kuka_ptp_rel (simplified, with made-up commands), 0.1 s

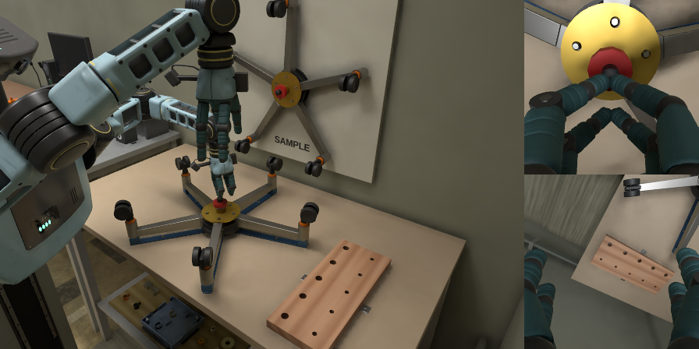R joints 131 -15 -102 25 -52 116 135, 471 33 459, 0 0 -100, 0 100 0, 112, tips 19 -66 131, 19 66 131, -19 66 131, -19 -66 131. L joints 45 92 -49 122 -94 84 150, 377 389 132, 5 3 -100, -49 87 0, 0, tips 19 6 130, 19 -9 131, -19 -6 131, -19 6 131. Torso joints 679. Base. Camera 633 -579 715, -12 88 -46, 99 13 -1

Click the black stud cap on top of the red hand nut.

R: PTP_REL {A1 0.17, A2 0.64, A3 0.14, A4 1.19, A5 0.16, A6 -0.31, A7 0.51}
L: PTP_REL {A1 0.26, A2 0.16, A3 0.31, A4 0.18, A5 0.36, A6 0.42, A7 0.02}
